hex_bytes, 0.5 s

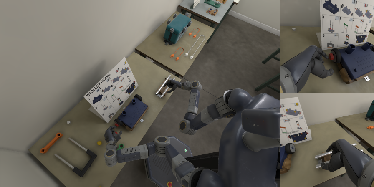R 310 925 581, -60 77 -23, -35 0 94, 28, tips 15 17 125, 15 76 125, 6 43 74, -10 40 66, -21 39 60. L -66 964 243, 47 70 54, 80 -9 -59, 27, tips 15 -18 124, 15 -75 125, 6 -44 74, -10 -41 66, -21 -39 59. Base. Camera 1016, 9 87 49, 99 -10 0

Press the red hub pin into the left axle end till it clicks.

8047FF802800800800B5E80080080080080080080080080080080080080080080089480C88A7D8822825BAA800800800800800800800800800800800800800800800802802803
